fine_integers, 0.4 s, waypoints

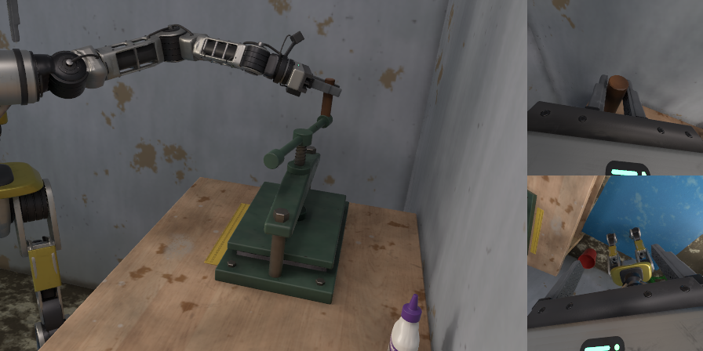R 340 29 481, 0 0 -100, 0 -100 0, 110. L 386 782 352, 50 82 -28, 85 -52 0, 25. Camera 1293 -4 624, -77 50 -40, 52 85 8
34035,2915,48096,-31383,0,-31,11000,38593,78233,35210,-18556,-10410,-13950,2467

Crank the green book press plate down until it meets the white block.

33993,2982,48112,-31392,3,-14,11000,47880,81530,35110,-18813,-10108,-14207,1387
